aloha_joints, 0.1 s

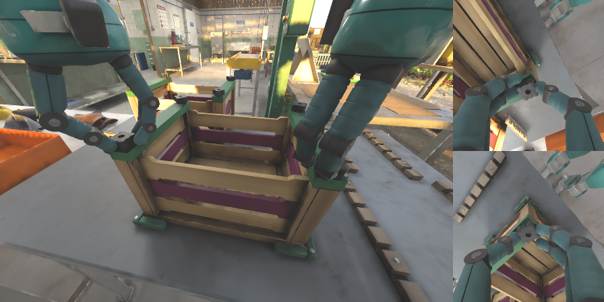R joints 84 47 -65 123 -95 94 136, 346 -74 190, 0 1 -100, -73 68 1, 21, tips 0 -20 146, 12 18 146, -12 18 146. L joints 96 72 -85 133 -89 76 -136, 341 186 190, 0 0 -100, -81 59 0, 20, tips 0 18 145, 12 -17 146, -12 -22 146. Torso joints 470. Base. Head 10 36. Camera 193 15 295, 79 14 -59, 18 -98 0
[1.683, 1.264, -1.492, 2.314, -1.551, 1.321, -2.366, 0.16, 0.000, 0.018, 0.145, 0.012, -0.017, 0.146, -0.012, -0.022, 0.146, 1.473, 0.824, -1.142, 2.153, -1.650, 1.633, 2.373, 0.17, 0.000, -0.020, 0.146, 0.012, 0.018, 0.146, -0.012, 0.018, 0.146, 0.470, 0.000, 0.000, 0.000, 0.180, 0.634]

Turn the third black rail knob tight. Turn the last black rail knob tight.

[1.671, 1.273, -1.482, 2.316, -1.553, 1.324, -2.801, 0.04, 0.000, 0.016, 0.145, 0.012, -0.017, 0.146, -0.012, -0.020, 0.146, 1.467, 0.835, -1.140, 2.152, -1.650, 1.632, 2.805, 0.15, 0.000, -0.019, 0.145, 0.012, 0.015, 0.146, -0.012, 0.018, 0.146, 0.470, 0.000, 0.000, 0.000, 0.179, 0.634]
